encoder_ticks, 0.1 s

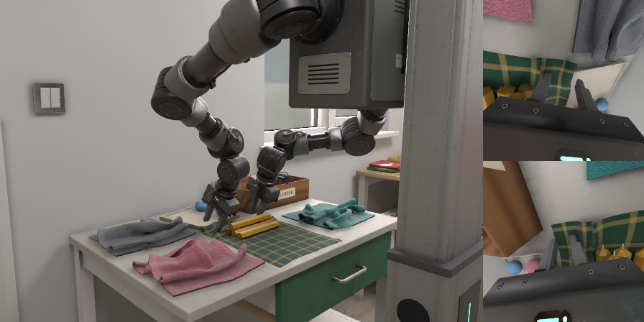R joints 36 18 -55 78 -55 -61 14, 548 -137 20, 35 1 -94, -94 -2 -35, 25. L joints 69 4 -121 79 -47 -43 75, 537 59 28, 48 1 -88, 88 3 48, 47. Torso joints 868. Base. Camera -420 796 410, 74 -66 -15, -67 -74 0
2460,2254,1418,2938,1427,1358,2202,25,2830,2090,675,2952,1510,1558,2898,47,868,0,0,2048

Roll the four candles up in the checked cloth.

2460,2254,1413,2931,1435,1362,2196,26,2821,2089,672,2953,1512,1554,2898,50,867,0,0,2048
